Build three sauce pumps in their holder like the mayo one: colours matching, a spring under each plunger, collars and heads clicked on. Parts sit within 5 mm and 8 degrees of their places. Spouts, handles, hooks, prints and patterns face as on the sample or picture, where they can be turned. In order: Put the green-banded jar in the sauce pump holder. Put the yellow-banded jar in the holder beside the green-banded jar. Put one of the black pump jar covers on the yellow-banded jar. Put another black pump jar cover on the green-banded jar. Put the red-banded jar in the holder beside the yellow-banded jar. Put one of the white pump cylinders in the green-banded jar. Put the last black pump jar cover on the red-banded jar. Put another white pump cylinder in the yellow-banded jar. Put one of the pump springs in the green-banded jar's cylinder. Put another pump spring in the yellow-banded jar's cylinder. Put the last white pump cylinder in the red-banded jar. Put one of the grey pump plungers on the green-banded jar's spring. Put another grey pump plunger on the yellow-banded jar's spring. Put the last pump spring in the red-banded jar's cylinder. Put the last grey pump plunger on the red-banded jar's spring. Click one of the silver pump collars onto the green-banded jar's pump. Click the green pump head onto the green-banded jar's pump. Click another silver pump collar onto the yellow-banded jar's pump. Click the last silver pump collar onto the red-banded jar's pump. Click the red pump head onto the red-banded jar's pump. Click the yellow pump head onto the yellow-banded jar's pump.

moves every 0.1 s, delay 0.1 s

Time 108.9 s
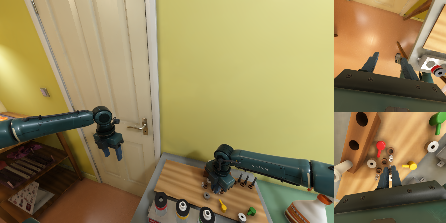C525 R558631329500600500545500411009e606550276 L443601345500600500595500468062e387539295

R487448483
R480452471
R473462460
R469472454
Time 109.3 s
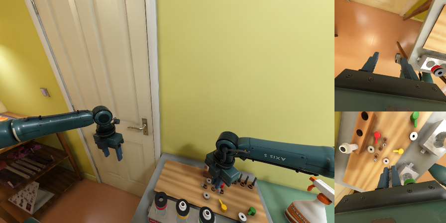C525 R551613320500600501545501411009e609542274 L443601345500600500595500468062e387539295

R467481453
R472490460
R479496470
R489500484
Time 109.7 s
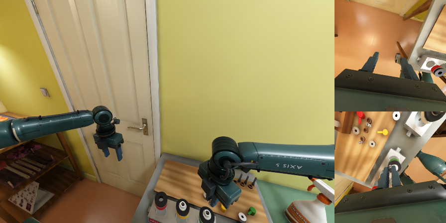C525 R539605302500600501545501411009e609536274 L443601345500600500595500468062e388539295

R496502495
R499503499
hold
hold
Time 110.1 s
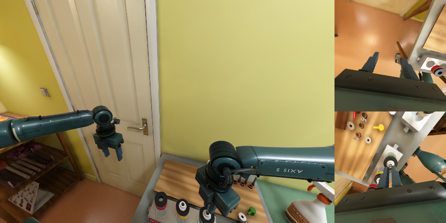C525 R537606299500600500545500410009e607537275 L443600345500600500595500468062e387539295

hold
R499502500
R498504499
R499504499
R500504500
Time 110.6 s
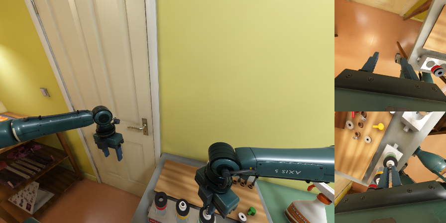C525 R536607299500600500545500411009e607537275 L443600345500600500595500468062e387539295

R500504500e498499501
R500504500
hold
R500501500
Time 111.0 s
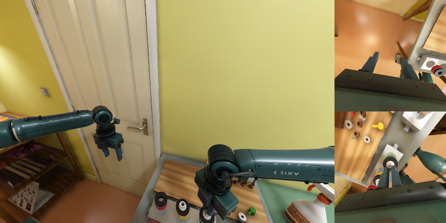C525 R536608299500600500545500411009e607537275 L443600345500600500595500468062e388539295

hold
hold
R500504500
R500508500
R500509500
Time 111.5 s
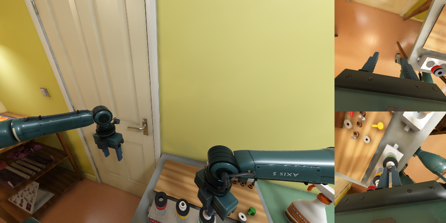C525 R536610299500600500545500411009e607538275 L443600345500600500595500468062e387539295

R500508500
hold
R500501500500500500515
hold
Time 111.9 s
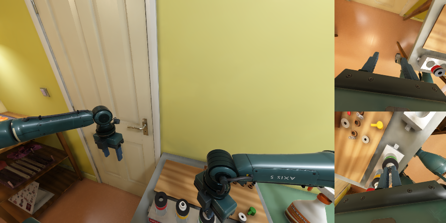C525 R536612299500600500545500411010e607539276 L443600345500600500595500468062e387539295

hold
hold
R501500501
R507497507
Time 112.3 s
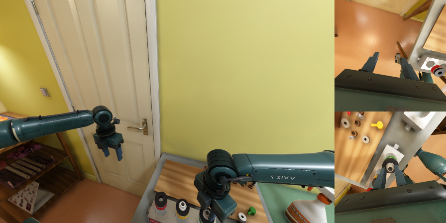C525 R536612299500600500545500411024e607539276 L443600345500600500595500468062e387539295

R514496515500498500504
R523505527500489500500
R531516536500480500500
R536522540500477500500
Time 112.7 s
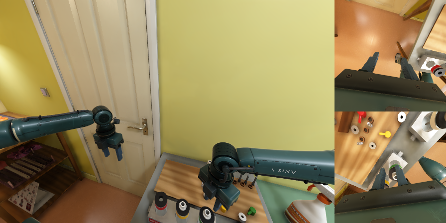C525 R544613308500600500554500416028e609540274 L443600345500600500595500468062e388539295

R535524540500477500500
R534526539500478500500
R532528536500480500500
R524527527501487500500
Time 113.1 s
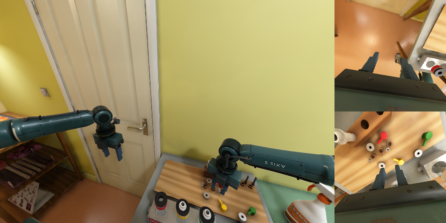C525 R559624325500600499579500438028e610546273 L443600345500600500595500468062e387539295

R514523516
R506513508
hold
R500500500
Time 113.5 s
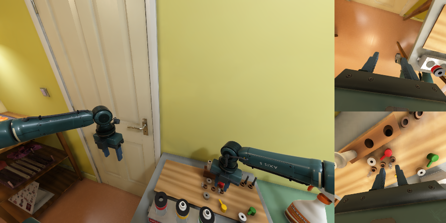C525 R565632331500600500583500445028e608552274 L443600345500600500595500468062e387539295

hold
R500501500
R499506500
R499511499
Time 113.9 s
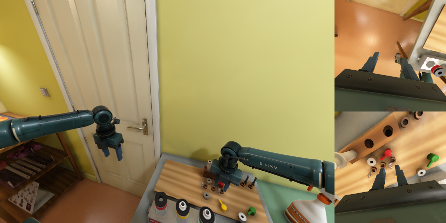C525 R565632331500600500583500445028e608552274 L443600345500600500595500468062e387539295

R500513499
R500511500500500500480
hold
hold
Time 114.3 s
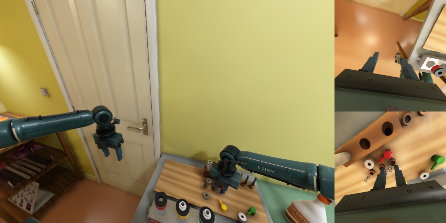C525 R565637331500600500583500444019e608554274 L443600345500600500595500468062e387539295

R500500500
R500498500e499495502
R499485500
R497469499
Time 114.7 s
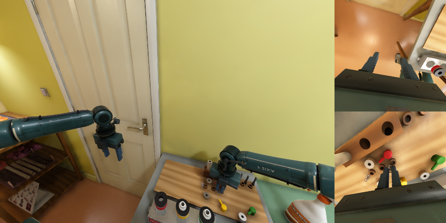C525 R565636331500600500583500445009e607554274 L443600345500600500595500468062e387539295

R488456494
R477452488
R463460480
R452473474
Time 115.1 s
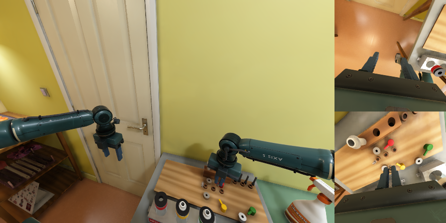C525 R557618327500600501583501444009e609545274 L443600345500600500595500468062e387539295

R447480472
R445481471
R445482471
R448484473
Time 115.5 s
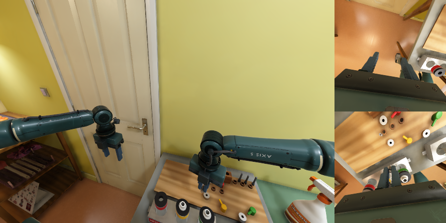C525 R534609315500600500583500444009e602539279 L443600345500600500595500468062e387539295

R457489477e473491513
R470496483
R484501491
R495503498500499500500
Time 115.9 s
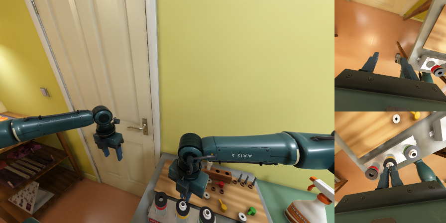C525 R517605305500600500583500444009e589536285 L443600345500600500595500468062e388539295

hold
R500501500
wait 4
R501500500
hold
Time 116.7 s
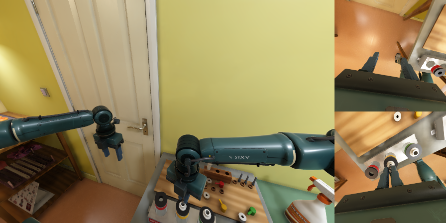C525 R517606305500600500584500445009e589536285 L443600345500600500595500468062e387539295

hold
hold
R500502499500500501500
R500504498
R500505498499501501500
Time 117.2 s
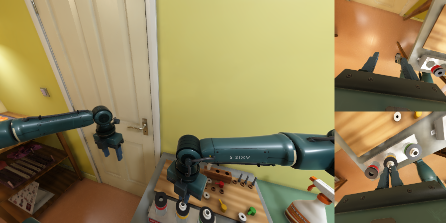C525 R517606305499600500584501445009e589536285 L443600345500600500595500468062e387539295

R499504500
R500504500500500500500
R500504500
L500500500
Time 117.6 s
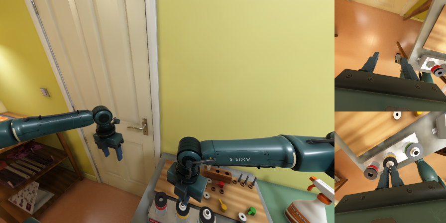C525 R517607305499600500583501445009e590537285 L443600345500600500595500468062e387539295

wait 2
R500501500
R500498500
R500499500499500501500
R499501499
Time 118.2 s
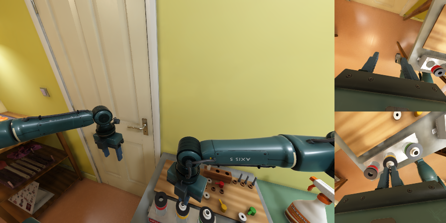C525 R517607305499600500583501445009e590537285 L443600345500600500595500468062e387539295

R499503500
R500504500
hold
hold
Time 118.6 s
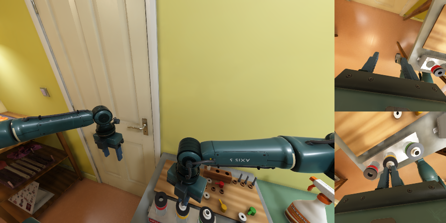C525 R517608305498600499583501445009e590538285 L443600345500600500595500468062e387539295

hold
R500504500
R500509500
R500510500
R500507500
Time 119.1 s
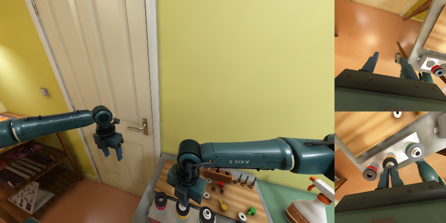C525 R517610305498600499583501445009e590539285 L443600345500600500595500468062e387539295

R500504500
R500501500500500500515
hold
hold
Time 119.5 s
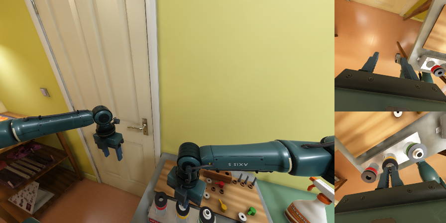C525 R517612305498600499583501445010e590540286 L443600345500600500595500468062e387539295

hold
L502499500
L511495501
R501500501 L524492502501500500473
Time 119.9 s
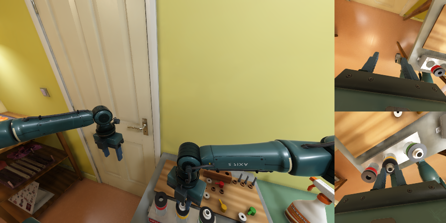C525 R517612305498600499583501445024e590540286 L444600345500600500595500468062e388539296

R509495503 L541496503501502500500
R520491507500501500500 L554502504502504499500e530488532
R536495513500505500500 L559506505502505499500
R549501518500509500500 L561507505502504499500
